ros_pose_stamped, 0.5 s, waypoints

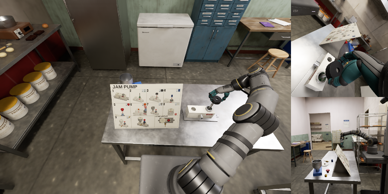R 483 -246 988, 0 1 -100, 18 98 1, 46, tips 13 7 105, 20 66 105, 6 66 105. Base. Head 2 50. Camera 17 160 1546, 64 2 -77, 3 -100 0
pose: {position: {x: 0.4833, y: -0.2464, z: 0.9884}, orientation: {x: 0.091, y: 0.996, z: 0.003, w: 0.001}}
gripper: {position: 0.0464}
thumb: {thumb_x: 0.0130, thumb_y: 0.0072, thumb_z: 0.1047}
index: {index_x: 0.0199, index_y: 0.0663, index_z: 0.1051}
middle: {middle_x: 0.0055, middle_y: 0.0660, middle_z: 0.1054}
base: {forward: 0.0000, left: 0.0000, turn_left: 0.000}
head: {pan: 0.035, tilt: 0.871}

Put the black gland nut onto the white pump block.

pose: {position: {x: 0.4856, y: -0.2443, z: 0.9517}, orientation: {x: 0.087, y: 0.996, z: -0.007, w: -0.007}}
gripper: {position: 0.0319}
thumb: {thumb_x: 0.0138, thumb_y: 0.0284, thumb_z: 0.1018}
index: {index_x: 0.0188, index_y: 0.0562, index_z: 0.1035}
middle: {middle_x: 0.0051, middle_y: 0.0547, middle_z: 0.1023}
base: {forward: 0.0000, left: -0.0001, turn_left: -0.001}
